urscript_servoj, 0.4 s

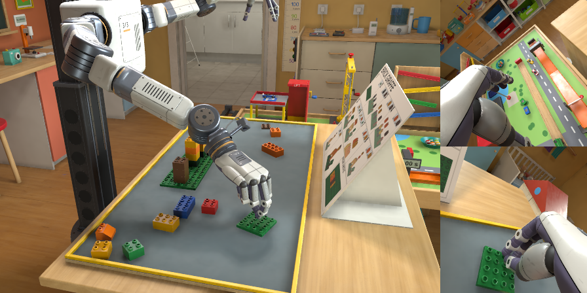R joints 90 58 -119 56 -126 27 -114, 698 -618 47, 24 -15 -96, 82 -51 28, 0, tips 15 41 123, 24 51 125, 6 50 125, -10 40 60, -21 40 54. L joints 101 62 -68 107 78 -92 42, 537 302 337, 0 0 -100, -100 0 0, 96, tips 15 12 123, 21 -106 124, 4 -106 125, -13 -107 122, -28 -104 102. Torso joints 614. Camera 807 -1339 517, -24 88 -40, 97 25 -1
servoj([1.5756, 1.0081, -2.0721, 0.9768, -2.1959, 0.4630, -1.9849]) # right
rq_move(255) # right
set_thumb([0.015, 0.041, 0.123]) # right
set_index([0.024, 0.051, 0.125]) # right
set_middle([0.006, 0.050, 0.125]) # right
set_ring([-0.010, 0.040, 0.060]) # right
set_little([-0.021, 0.040, 0.054]) # right
servoj([1.7603, 1.0888, -1.1836, 1.8735, 1.3679, -1.6108, 0.7404]) # left
rq_move(0) # left
set_thumb([0.015, 0.012, 0.123]) # left
set_index([0.021, -0.106, 0.124]) # left
set_middle([0.004, -0.106, 0.125]) # left
set_ring([-0.013, -0.107, 0.122]) # left
set_little([-0.028, -0.104, 0.102]) # left
set_torso([0.614])

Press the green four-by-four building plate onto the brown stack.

servoj([1.5613, 0.9786, -2.1297, 0.9459, -2.2149, 0.4250, -1.9077]) # right
rq_move(254) # right
set_thumb([0.016, 0.043, 0.122]) # right
set_index([0.023, 0.049, 0.125]) # right
set_middle([0.005, 0.049, 0.125]) # right
set_ring([-0.011, 0.042, 0.060]) # right
set_little([-0.021, 0.040, 0.055]) # right
servoj([1.7650, 1.0835, -1.1828, 1.8682, 1.3692, -1.6161, 0.7396]) # left
set_torso([0.612])
